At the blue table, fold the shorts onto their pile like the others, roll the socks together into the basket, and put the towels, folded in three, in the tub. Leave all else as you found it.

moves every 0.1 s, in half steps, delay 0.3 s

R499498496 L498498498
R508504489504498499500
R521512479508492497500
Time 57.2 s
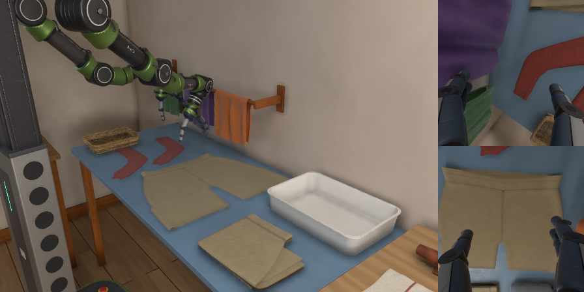C522 R466653671500600500571500571126t500425646i512574647m488574647e437569612 L435643741534588534438548438126t500575645i512426647m488426647e366580672

R542524460515486494500
R559530440522480491500
R566532421524476489500
R564526408524474487500
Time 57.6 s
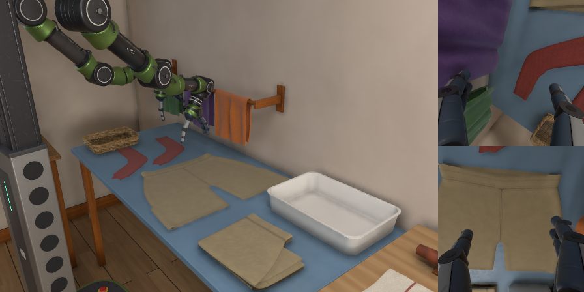C522 R470655668501600504568496573126t500425646i512574647m488574647e437572608 L435643741534588534438548438126t500575645i512426647m488426647e366580672

R559518399522474489500
R552510394518476488500
R544504391516476490500
R536500390512476490500
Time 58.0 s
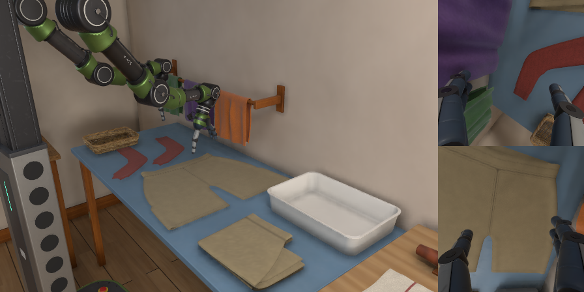C522 R481660654506598519556481581126t500425646i512574647m488574647e434586592 L435643741534588534438548438126t500575645i512426647m488426647e366580672

R530496389509478493500
R525494386507478495500
R519492385505478497500
R513492385503478496500
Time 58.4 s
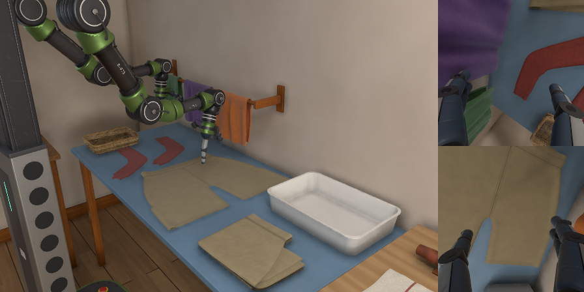C522 R488660636507596528542472586126t500425646i512574647m488574647e429595576 L435643741534588534438548438126t500575645i512426647m488426647e366580672

R510490386502478498500
R508490386500478498500
R508490386501478496500
R508490386501476496500
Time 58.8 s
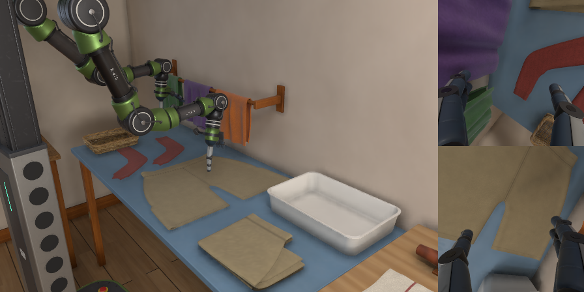C522 R492659616505595532530468590126t500425646i512574647m488574647e423600565 L435643741534588534438548438126t500575645i512426647m488426647e366579672

R508488386501476494500
R508486386499474492500
R506488386497474490500
R506488386496474489500
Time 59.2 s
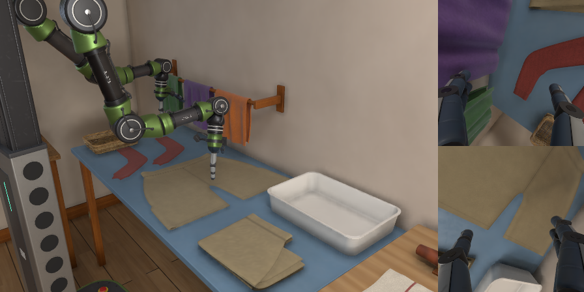C522 R493657597502594533516467593126t500425646i512574647m488574647e417602557 L435642741534588534438548438126t500575645i512426647m488426647e366579672

R505486385494474489500
R504486387492476489500
R502486387489476490500
R500488387487476490500
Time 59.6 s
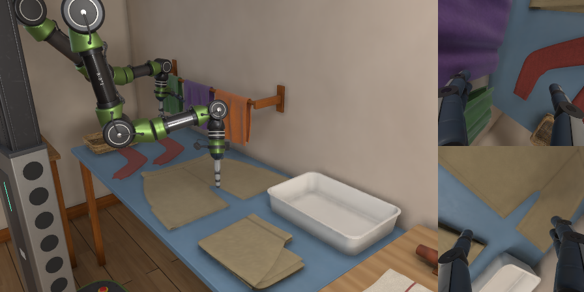C522 R495655577502595532499468595126t500425646i512574647m488574647e411604552 L435642741534588534438548438126t500575645i512426647m488426647e366579672

R496488386485474492500
R496488388483476491500
R492488388483476493500
R490488387480478495500
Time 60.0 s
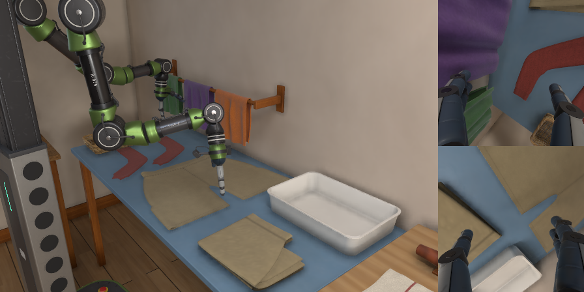C522 R495653557503596527484474595126t500425646i512574647m488574647e405604549 L435642741534588534438548438126t500575645i512426647m488426647e366579672

R488488387478478497500
R486488389478478499500
R485488395478480499500
R484490403478482501500
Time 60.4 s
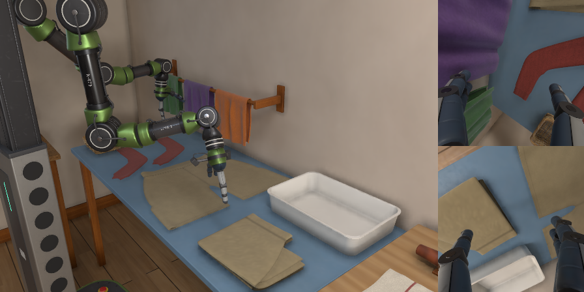C522 R494651537503599517469485594126t500425646i512574647m488574647e402604548 L435642741534588534438548438126t500575645i512426647m488426647e366579672

R484492419480486501500
R485494435484488502500
R488494458490492503500
R493496477
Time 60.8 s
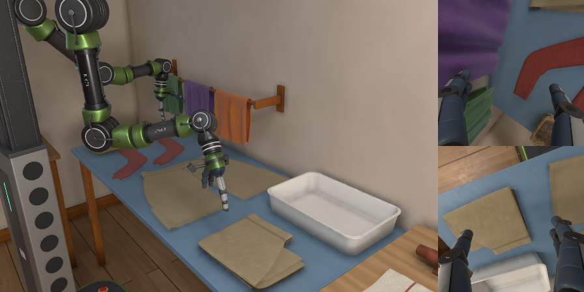C522 R492650520501600505459496591126t500425646i512574647m488574647e400604548 L435642741534588534438548438126t500575645i512426647m488426647e366579672

hold
hold
hold
hold
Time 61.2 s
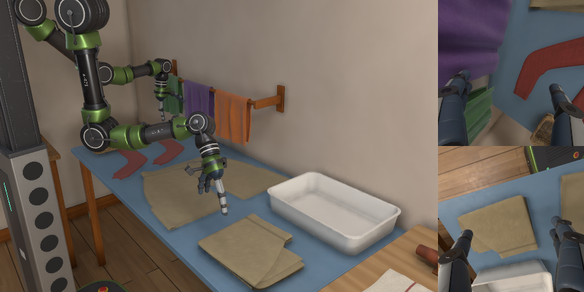C522 R491649514500600500456500590126t500425646i512574647m488574647e399604549 L435642741534588534438548438126t500575645i512426647m488426647e366579672

hold
hold
R496498501
hold
R496498499
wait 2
R500498502t500501500i500499500m500499500 L498498498t500499500i500501500m500501500
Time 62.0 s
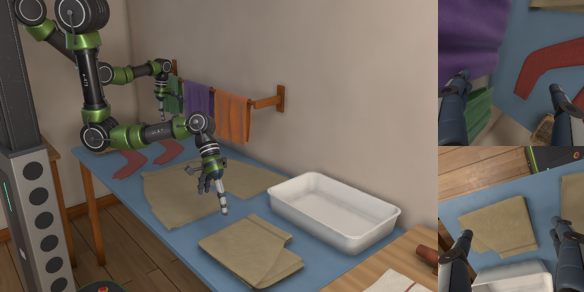C522 R491649515500600500456500590126t500425646i512574647m488574647e399604549 L435642741534588534438548438126t500575645i512426647m488426647e366579672

R507498519500498498500t500509500i500491500m500491500 L497500492504508501500t500491500i500509500m500509500
R516496541501496496500t500512500i500488500m500488500 L498502486506516501500t500488500i500512500m500512500
R528494569503494494500t500511500i500489500m500489500 L497506477510526501500t500489500i500511500m500511500
R535492590503494494500t500510499i500490499m500490499 L496508473512532502500t500489500i500511500m500511500
R535490606505492493500t500511500i500489500m500489500 L495508467514536504500t500489500i500511500m500511500
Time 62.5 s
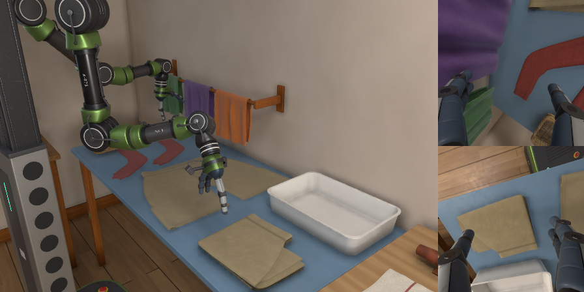C522 R492649517501600500455500589116t500432646i512566647m488566647e399604549 L436643740535587534435549441117t500568646i512434647m488434647e366580671

R532490612505490493500t500511500i500489500m500489500 L491508464515538506500t500489500i500511500m500511500
R526490613505490493500t500512500i500488500m500488500 L489506462515538506500t500489500i500511500m500511500
R522490612505490493500t500511500i500489500m500489500 L485504461515538506500t500489500i500511500m500511500
R516490615505492493500t500511500i500489500m500489500 L486504460513538508500t500489500i500511500m500511500
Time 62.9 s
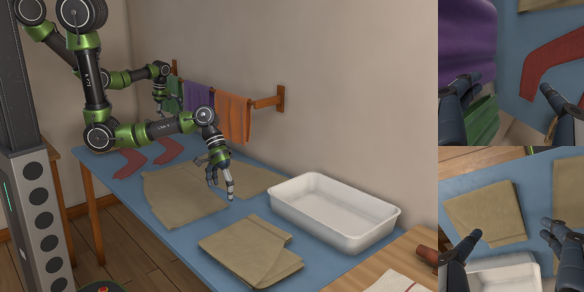C522 R498648534504600502451500587091t500445646i512553647m488553647e401604549 L435644735540586533424551459091t500555646i512447647m488447647e363585665

R509490617505492493500t500503500i500498500m500498500 L482504459513540510500t500498500i500502500m500502500
R505488616505492493500t500513498i500490499m500490499 L479502461513538510500t500488498i500509499m500509499
R501488615507490493500t500501500i500499500m500499500 L477500460513538510500t500499500i500501500m500501500
R495488617507490493500t500512498i500490499m500490499 L476498458515538510500t500487498i500510499m500510499
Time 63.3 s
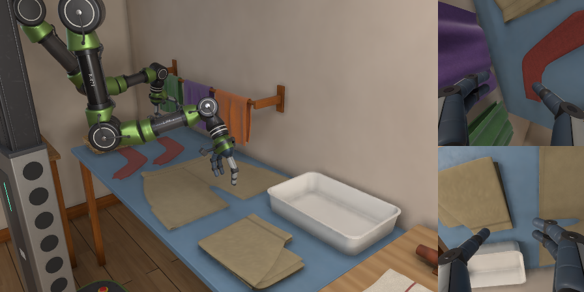C522 R502646554508600504446501584067t500457646i512542647m488542647e404604549 L433645728543585530415549482068t500543646i512458647m488458647e358591658

R487488615507490493500t500498500i500500501m500500501 L472498458514538512500t500501500i500501500m500501500
R481488615507492493500t500499500i500501500m500501500 L466498457514536514500
R477488614507492493500i500503500m500503500 L464496458512536516500
R473488613507492493500 L462494458512536516500
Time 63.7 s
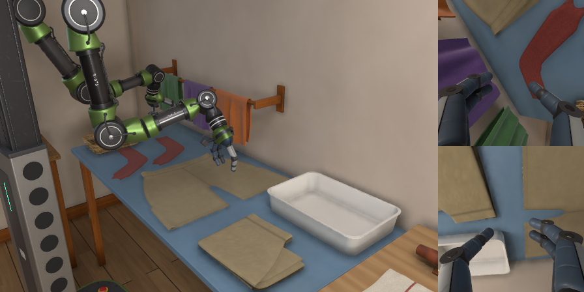C522 R502645575512599508442501581053t500465645i512535646m488535646e406604551 L429645721544586527411544507054t500535645i512464646m488464646e352595651

R468486611507492493500 L461492460512536516500
R462486610507492493500 L457490459514536518500
R458486609507492493500 L455488459514534518500
R452486606507490493500 L449486458513534520500
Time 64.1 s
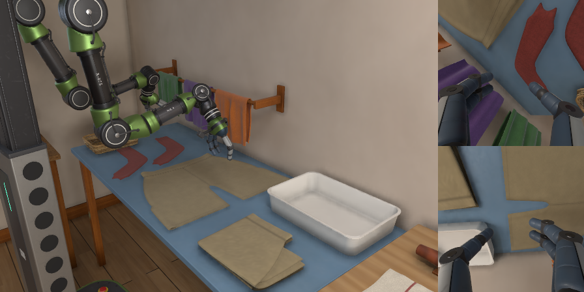C522 R498643595516598512438501578060t500462645i512538646m488538646e407604554 L423644714542588524411534529060t500539645i512462646m488462646e346599645

R449486604507490493500 L447486458511534520500
R443486601509490493500 L445484460511534522500
R439486598509492493500 L443482463513532522500
R438486590509492493500 L444478466513530522500
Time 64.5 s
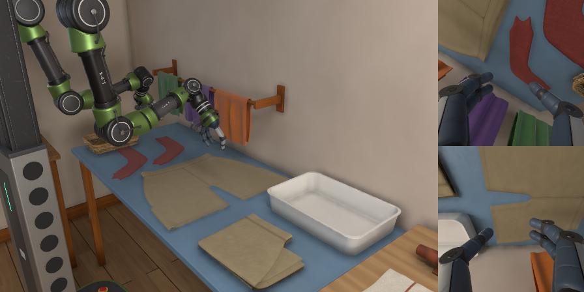C522 R490640614520597516434501575060t500462645i512538646m488538646e408604557 L415642707536590523416521550060t500539645i512462646m488462646e339602638

R442486580509494495500 L448478470511526522500
R451488562507494497500 L457480476508520517500
R461492545 L466486481506514513500
R476496525502496498500 L479492489505508509500
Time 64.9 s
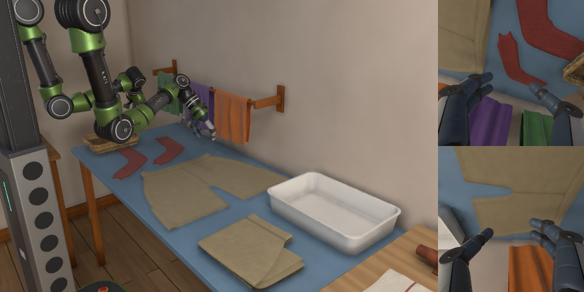C522 R480638630524595522431501572060t500462645i512538646m488538646e407603561 L405639701528593523425506565060t500539645i512462646m488462646e331604632

hold
L496498497
hold
hold
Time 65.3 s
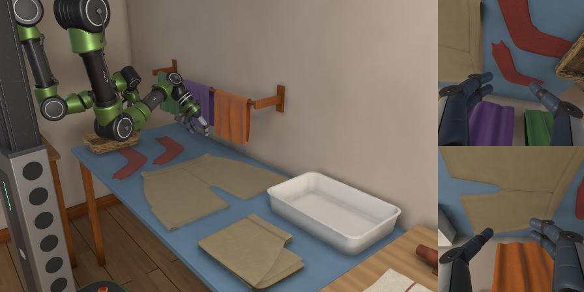C522 R475637636524594524429501571060t500462645i512538646m488538646e407603562 L401637699524594525429500570060t500539645i512462646m488462646e327604630

hold
hold
R499498496 L498498498
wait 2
L498498498
hold
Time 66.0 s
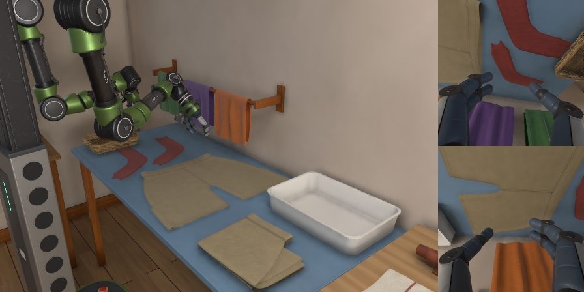C522 R475637636524594524429500570060t500462645i512538646m488538646e407603562 L401637699523594525429499570060t500539645i512462646m488462646e327604630

hold
B503498498
B511491493
B522482487
B533472480
B541465475
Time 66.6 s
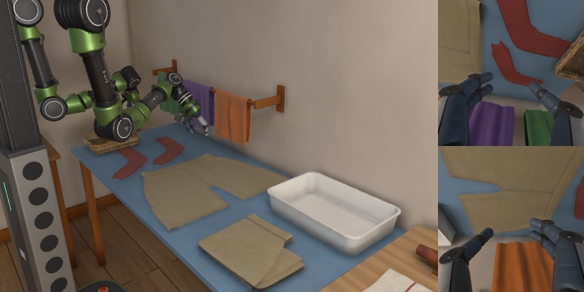C522 R476637635524594524429500571060t500462645i512538646m488538646e409603562 L402637699524594525429500571060t500539645i512462646m488462646e330604631

B546461471
B547461471
R498498500 B545463472
B538468476
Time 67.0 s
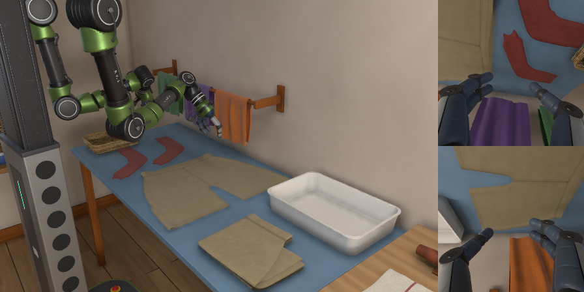C522 R498637629526594522434500575060t500462645i512538646m488538646e428603559 L427637696525594523434500575060t500539645i512462646m488462646e354604633

B529475482
B518485489
hold
hold
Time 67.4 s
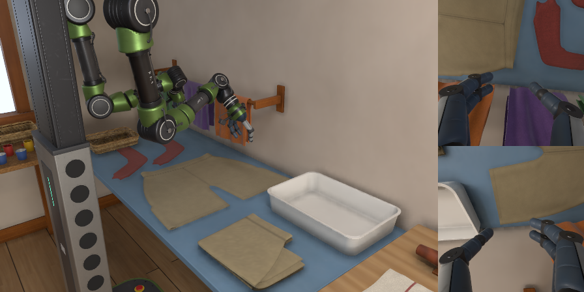C522 R526638619527594520440500580060t500462645i512538646m488538646e448603555 L461637692526594521439499580060t500539645i512462646m488462646e379604634

hold
L496500501
hold
hold
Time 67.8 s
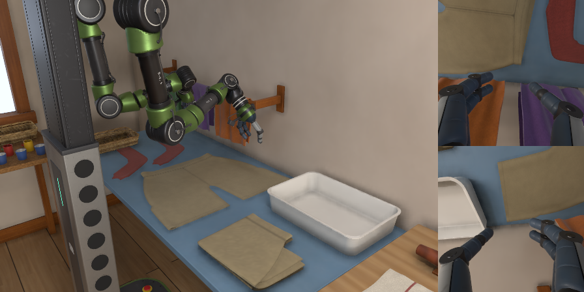C522 R529637617528594520441500580060t500462645i512538646m488538646e450603554 L465637690527594521440499580060t500539645i512462646m488462646e382604634

hold
hold
hold
hold
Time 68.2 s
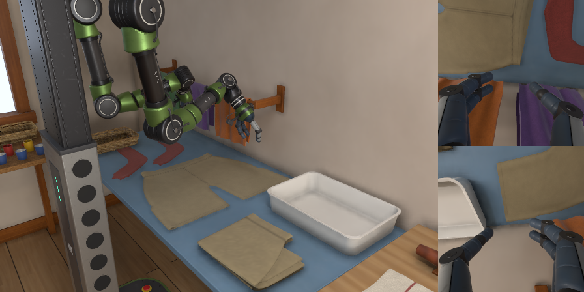C522 R530637617527594520441500580060t500462645i512538646m488538646e451603555 L465637691527594521440499580060t500539645i512462646m488462646e382604634

hold
hold
hold
R500504498 L500504498
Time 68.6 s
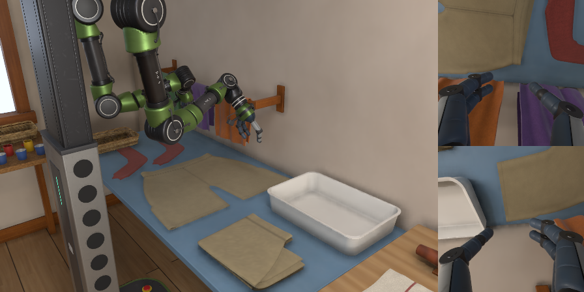C522 R529637617528594520441500580060t500462645i512538646m488538646e450603554 L465637690527594521440499580060t500539645i512462646m488462646e382604634

R498512498e500514500 L498512498e502514500
R496526497e500530500 L496526497e502530500
R496542497e502546502 L496542499e502546500
R498554500e500552500 L498554500e500552500
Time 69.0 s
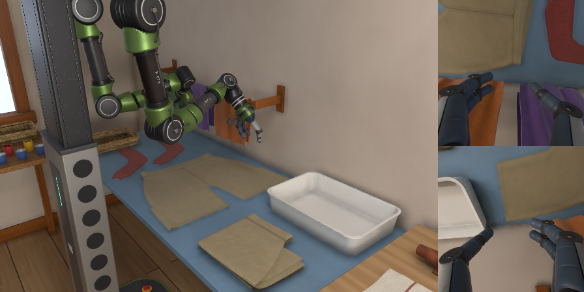C522 R530638617527594520441500580060t500462645i512538646m488538646e450603554 L465638690527594521440499580060t500539645i512462646m488462646e382604634

R500564500e500552500 L500564500e500552500
R500560500e500552500 L500560498e500552500
R498554498e500552500 L498554498e500552500
R498550498e500552500 L496550497e500552500
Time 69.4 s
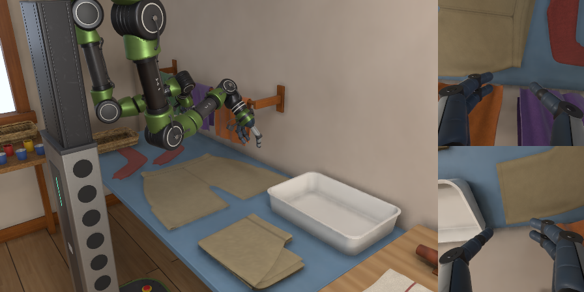C522 R529645617528594520441500580060t500462645i512538646m488538646e450612554 L465645690527594521440499580060t500539645i512462646m488462646e382613634

R498550498e500552500 L496550497e502552500
R498550500e502552502 L498550500e502552500
R498550500e502552502 L500550500e502552500
R498548500e502552502 L500550500e502552500
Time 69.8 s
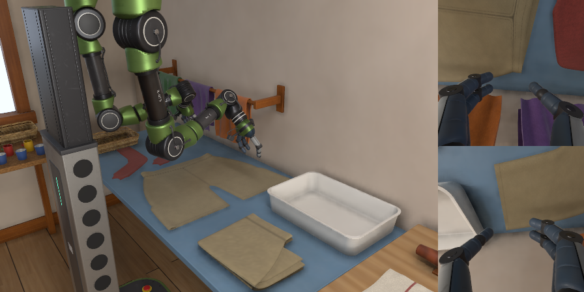C522 R529655617527594520441500580060t500462645i512538646m488538646e450621554 L465655690527594521440499580060t500539645i512462646m488462646e382622634

R498550500e502552500 L498550498e502552500
R498550498e502552500 L498550498e502552500
R498550498e502552500 L498550498e502552500
R498550498e502552500 L498550500e502552500
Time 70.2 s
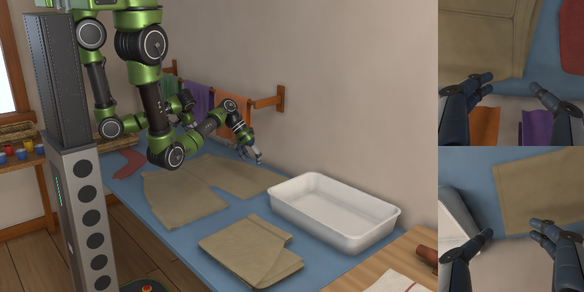C522 R529664617527594520441500580060t500462645i512538646m488538646e450630554 L465664690527594521440499580060t500539645i512462646m488462646e382631634

R498546500e502552502 L498544500e502552500
R498536500e503548505 L498534500e504548503
Re503532505 L498520500e504532501
hold
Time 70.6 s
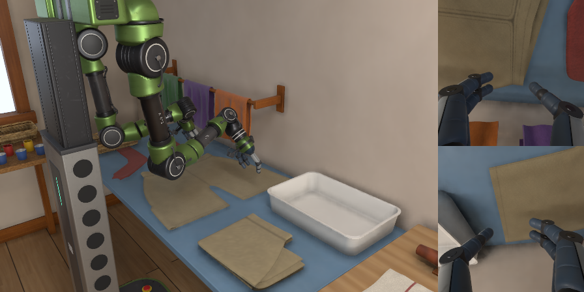C522 R529673617527594520441500580060t500462645i512538646m488538646e450639554 L465673690527594521440499580060t500539645i512462646m488462646e382640634

hold
L498500498
R498502498
hold
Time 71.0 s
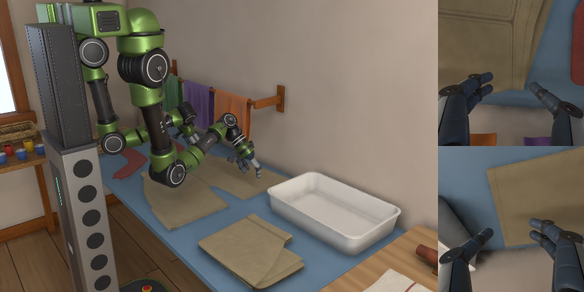C522 R529676617528594520441500580060t500462645i512538646m488538646e450643555 L465677691527594521440499580060t500539645i512462646m488462646e382644634

hold
R513500510 L507500505
R529502522502500500500 L518502515498500498500
R554506542504500503500 L532508527496500497500
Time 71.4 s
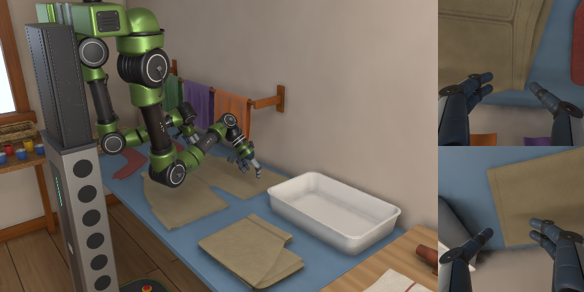C522 R529677617528594520441500580060t500462645i512538646m488538646e450643554 L465677690527594521440499580060t500539645i512462646m488462646e382644634

R573512557506500503500 L545514537495500495500
R585518567506500503500 L551520542495502495500
R587522569506502503500 L553524542495502495500
R587526567506502503500 L549526539497502495500
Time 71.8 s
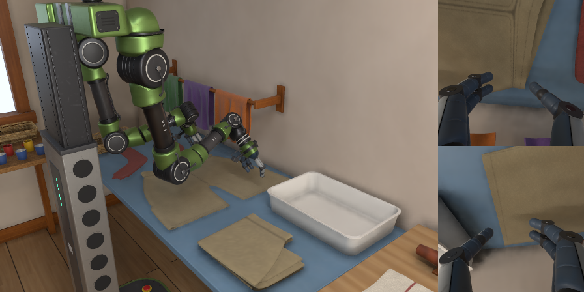C522 R537678623526594522440498580060t500462645i512538646m488538646e457641561 L470678694528594519440502580060t500539645i512462646m488462646e387643636

R586530565506500503500 L545530535497500495500
R580534558 L540534530
R571536553 L536536528498500498500
R558534543 L529534520
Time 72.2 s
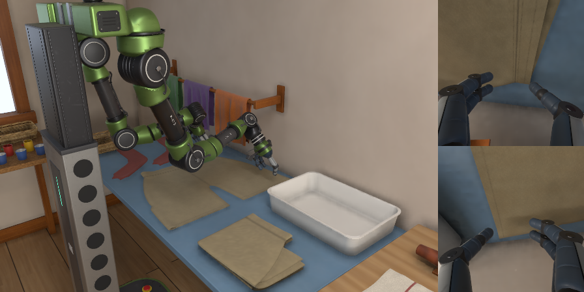C522 R552683635524594524441495581060t500462645i512538646m488538646e469634573 L479683701531594516441505581060t500539645i512462646m488462646e395642641

R546530533 L522528515
R527520520 L511518508
hold
L500500500
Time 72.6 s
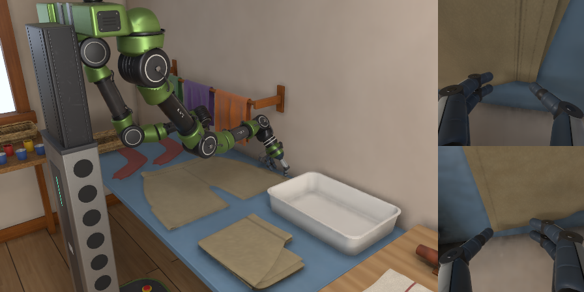C522 R564689644524594525441494580060t500462645i512538646m488538646e480626582 L485689706531594515441507581060t500539645i512462646m488462646e400640644

hold
hold
hold
hold
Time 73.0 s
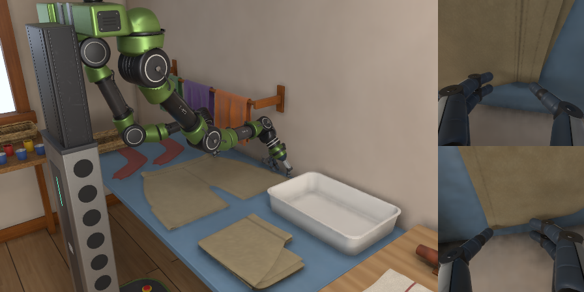C522 R566690645524594525441494580060t500462645i512538646m488538646e481624584 L485690706531594515441507581060t500539645i512462646m488462646e401640644

R498506500 L498506498
R498512500 L496512497
R498518500 L496518497
R498518500 L498518498
R500518500 L498520498
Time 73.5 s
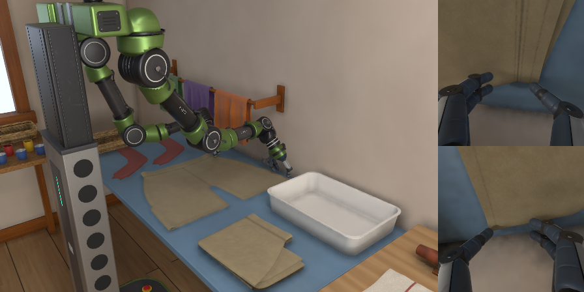C522 R565692645524594525441494580060t500462645i512538646m488538646e482624584 L486691706531594515441507581060t500539645i512462646m488462646e401640644

R498516502 L498518498
R498510500
L498506498
Lt500500501
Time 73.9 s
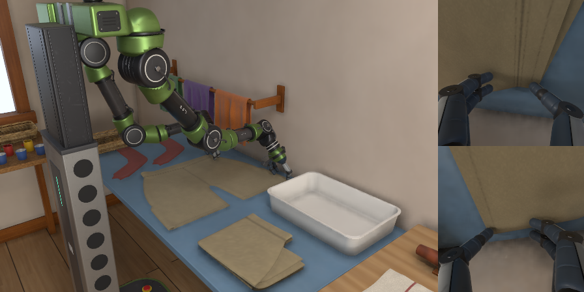C522 R566695645524594525441494580060t500462645i512538646m488538646e482623585 L485695706531594515441507581060t500539645i512462646m488462646e401640644

Rt500499500 L498504498
Rt500499501
hold
R498504500t500506500i500495500m500495500 L499504496t500493500i500505500m500505500
R498504502502500502500t500513498i500490499m500490499 L501504494t500486498i500511499m500511499
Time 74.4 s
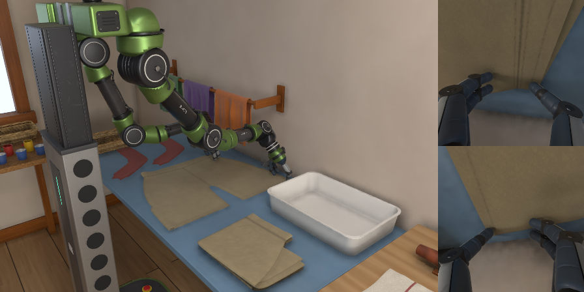C522 R565695645525594525441494580059t500462645i512538646m488538646e482623585 L485695706531594516441506581060t500539646i512462646m488462646e401640644

R495506503t500524494i500482497m500482497 L501504494496500499500t500476494i500519497m500518497
R495504503t500530490i500475494m500477494 L503504494t500470490i500524494m500524494
R496502501t500521493m500482496 L503502494t500479493m500518496
R496502499502500500500t500510497i500485497 L501502494498500498500t500490497i500513497m500510498
R496500501t500497503i500496501m500500502 L503498494t500503503i500501501m500499501
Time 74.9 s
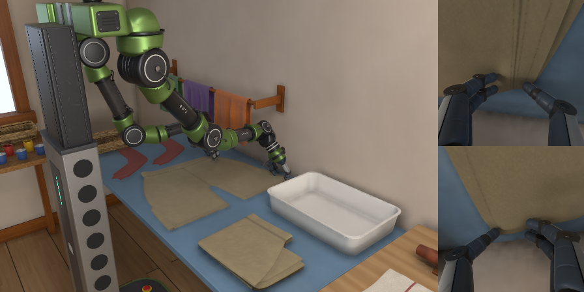C522 R565696646524594526441493580025t500483641i512527645m488522644e483622586 L486695705531594515441507581024t500518641i512475645m488478644e401640644

R496498501502500500500t500487507i500506504m500508504 L501498494498500498500t500513507i500492504m500491504
R496500501502500502500t500481507i500511504m500513504 Lt500519507i500487505m500486504
R496500501t500487505i500510504m500509503 L503498494498500498500t500513505i500489504m500491503
R495502503502500502500t500491503i500509503 Lt500510503i500490503
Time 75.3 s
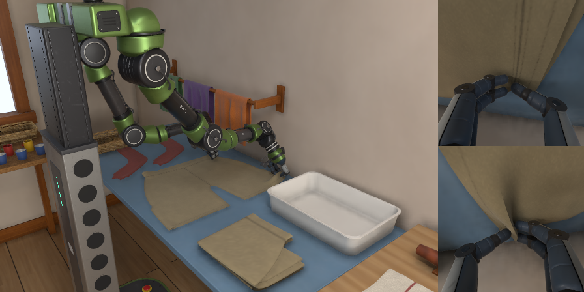C522 R565696647523594526441492580010t500488640i512515643m488516644e482623586 L486696704532594514441508581009t500512640i512486643m488485643e401640644

R493504503502500502500t500496502i500504502 L503502494498500498500t500505502i500496502m500498501
R493504503504500503500t500504500i500497500m500496499 L501504496496500499500t500498500i500503500m500503500
Rt500512496i500490497m500490497 L501504496496500499500t500490497i500510498m500509498
R496506501504500503500t500522491i500482494m500482494 L503504496496500497500t500480492i500517494m500516495
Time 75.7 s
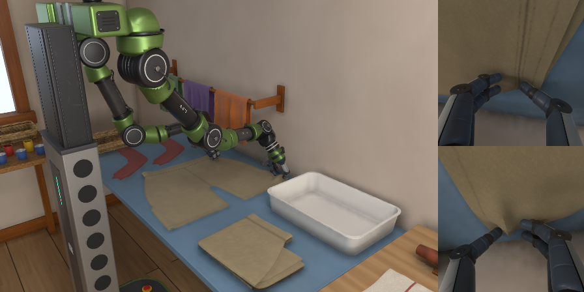C522 R564695647522594527441491580031t500476645i512524646m488524647e483622586 L487695704533593513441509581030t500523645i512476646m488476646e401640644

R495504503t500525488i500479492m500479493 L503504494496500497500t500474488i500522491m500521492
Rt500519491i500482494m500483494 L501502494t500479490i500519492m500517493
R494500501t500512495i500486496m500488496 L501498494t500488495i500513496m500512496
R493500503i500487496 L501498494t500494499i500510498m500507499
